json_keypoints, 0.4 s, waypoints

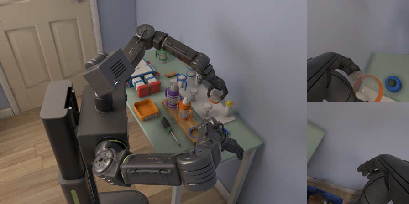R 520 -85 203, 0 0 -100, 100 0 0, 80, tips 13 -7 104, 18 86 105, 3 86 105, -11 86 102, -24 85 87. L 559 240 230, 1 0 -100, -96 27 -1, 47, tips 13 -5 105, 20 -65 105, 6 -65 105, -8 -36 47, -18 -35 42. Base. Camera 150 -780 1147, 8 74 -67, 100 -10 0
{"right": {"points": [519.4, -85.2, 323.3, 469.6, -85.0, 203.2, 569.7, -85.3, 203.4], "thumb": [12.6, -7.0, 104.0], "index": [18.2, 85.8, 105.4], "middle": [3.0, 85.7, 104.8], "ring": [-10.9, 86.5, 102.4], "little": [-23.8, 85.1, 87.4]}, "left": {"points": [557.9, 240.5, 349.6, 527.1, 249.0, 229.2, 591.7, 231.1, 230.0], "thumb": [13.1, -5.3, 104.6], "index": [20.0, -64.8, 105.2], "middle": [5.5, -65.1, 104.8], "ring": [-8.1, -35.6, 46.6], "little": [-18.5, -35.3, 42.4]}, "base": [0.0, 0.0, 0.000]}

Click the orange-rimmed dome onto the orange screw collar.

{"right": {"points": [519.3, -85.1, 323.3, 469.3, -84.8, 203.2, 569.9, -85.2, 203.4], "thumb": [12.5, -7.8, 103.7], "index": [18.1, 86.5, 105.4], "ring": [-10.8, 85.6, 102.2], "little": [-23.8, 85.3, 87.5]}, "left": {"points": [457.5, 298.8, 357.2, 432.7, 307.9, 237.2, 482.4, 289.7, 237.2], "thumb": [13.1, -18.3, 104.4], "index": [18.8, -57.9, 103.5], "middle": [5.3, -58.2, 103.1], "ring": [-8.2, -35.3, 46.8], "little": [-18.2, -35.3, 42.3]}, "base": [-0.1, 0.4, 0.000]}
